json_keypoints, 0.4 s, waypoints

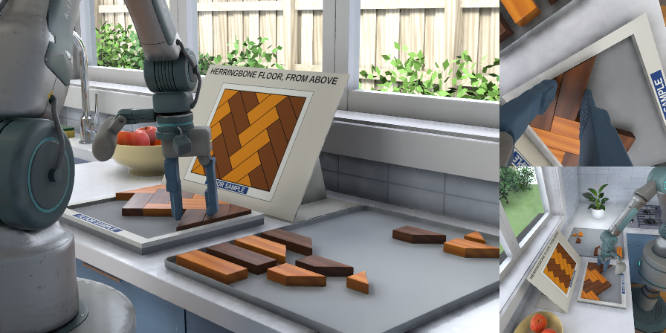R 389 331 38, 4 -2 -100, -85 53 -5, 44. Base. Camera -115 -853 379, 47 86 -20, 88 -48 -1
{"arm": {"points": [384.3, 334.2, 157.5, 416.2, 314.6, 39.1, 362.3, 348.2, 36.1]}, "base": [0.0, 0.0, 0.000]}

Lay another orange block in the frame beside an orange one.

{"arm": {"points": [382.8, 335.0, 169.3, 413.3, 315.7, 50.9, 362.3, 348.1, 48.0]}, "base": [0.0, -0.2, 0.000]}
